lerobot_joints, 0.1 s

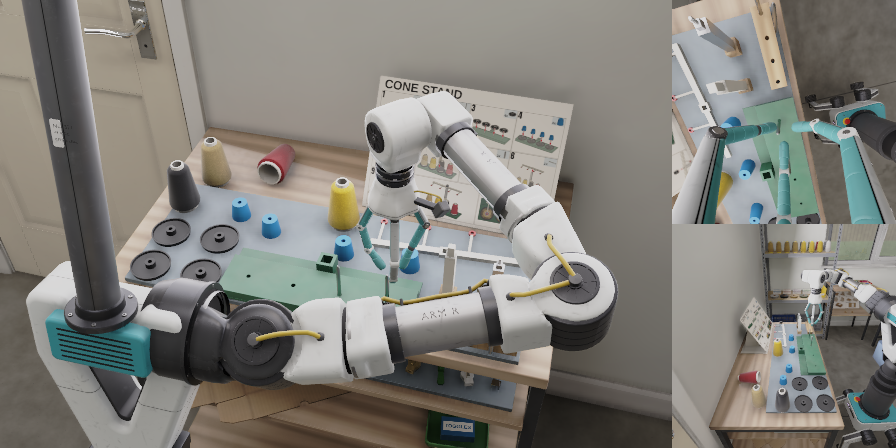R joints 135 75 -108 120 -76 98 90, 422 -300 148, 0 1 -100, -70 71 0, 26, tips 0 -20 199, 17 10 199, -17 10 199. Torso joints 198. Base. Camera -488 -485 1103, 70 22 -68, 26 -96 -4
{"j1.pos": 134.5, "j2.pos": 75.5, "j3.pos": -107.7, "j4.pos": 120.1, "j5.pos": -76.1, "j6.pos": 98.0, "j7.pos": 89.9, "grip.pos": 15, "thumb_x.pos": 0.0, "thumb_y.pos": -19.5, "thumb_z.pos": 199.3, "index_x.pos": 17.3, "index_y.pos": 10.2, "index_z.pos": 199.0, "middle_x.pos": -16.7, "middle_y.pos": 9.9, "middle_z.pos": 199.2, "t1.pos": 197.7, "forward.pos": 0.0, "left.pos": 0.0, "turn_left.pos": 0.0}

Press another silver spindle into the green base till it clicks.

{"j1.pos": 134.7, "j2.pos": 85.3, "j3.pos": -106.0, "j4.pos": 118.3, "j5.pos": -80.1, "j6.pos": 103.5, "j7.pos": 69.8, "grip.pos": 16, "thumb_x.pos": 0.0, "thumb_y.pos": -19.1, "thumb_z.pos": 199.1, "index_x.pos": 16.8, "index_y.pos": 10.1, "index_z.pos": 199.0, "middle_x.pos": -17.2, "middle_y.pos": 9.8, "middle_z.pos": 199.3, "t1.pos": 197.7, "forward.pos": -0.1, "left.pos": 0.1, "turn_left.pos": 0.0}
